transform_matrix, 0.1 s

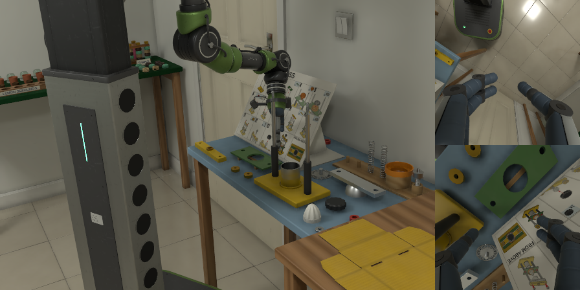R 355 -315 110, 13 4 -99, 89 43 13, 92, tips 0 -55 145, 12 54 147, -12 54 147. L 304 351 343, 0 0 -100, -7 100 0, 32, tips 0 25 146, 12 -24 146, -12 -24 146. Base. Camera -1086 -1071 732, 76 53 -37, 55 -83 -7
right matrix: -0.429 0.895 0.125 0.355 0.903 0.427 0.043 -0.315 -0.015 0.131 -0.991 0.110; gripper: 0.092; thumb: 0.000 -0.055 0.145; index: 0.012 0.054 0.147; middle: -0.012 0.054 0.147
left matrix: -0.998 -0.067 -0.003 0.304 -0.067 0.998 -0.003 0.351 0.003 -0.003 -1.000 0.343; gripper: 0.032; thumb: 0.000 0.025 0.146; index: 0.012 -0.024 0.146; middle: -0.012 -0.024 0.146
base: 0.000 0.000 0.000

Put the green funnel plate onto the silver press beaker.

right matrix: -0.725 0.683 0.088 0.358 0.689 0.721 0.073 -0.299 -0.013 0.114 -0.993 0.106; gripper: 0.093; thumb: 0.000 -0.056 0.145; middle: -0.012 0.055 0.147
left matrix: -0.998 -0.068 -0.003 0.304 -0.068 0.998 -0.003 0.351 0.003 -0.003 -1.000 0.343; thumb: 0.000 0.025 0.145; index: 0.012 -0.024 0.147; middle: -0.012 -0.024 0.147
